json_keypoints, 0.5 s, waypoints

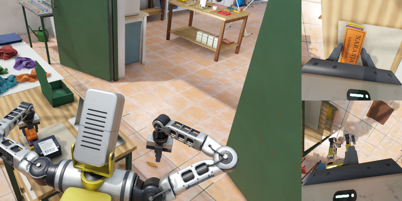R 272 -210 244, 0 0 -100, 0 -100 0, 0. L 466 577 81, 17 17 -97, 70 -72 -1, 56. Base. Camera -575 -283 1114, 83 12 -55, 18 -98 6
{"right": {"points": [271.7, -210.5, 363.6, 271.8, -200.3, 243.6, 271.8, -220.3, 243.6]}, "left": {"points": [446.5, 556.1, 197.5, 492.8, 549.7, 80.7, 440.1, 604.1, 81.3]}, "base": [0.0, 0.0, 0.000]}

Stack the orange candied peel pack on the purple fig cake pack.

{"right": {"points": [271.9, -210.2, 363.6, 271.9, -200.1, 243.6, 272.0, -220.1, 243.6]}, "left": {"points": [447.1, 557.8, 173.7, 501.1, 542.6, 57.0, 433.3, 612.5, 57.2]}, "base": [-0.1, 0.1, 0.000]}
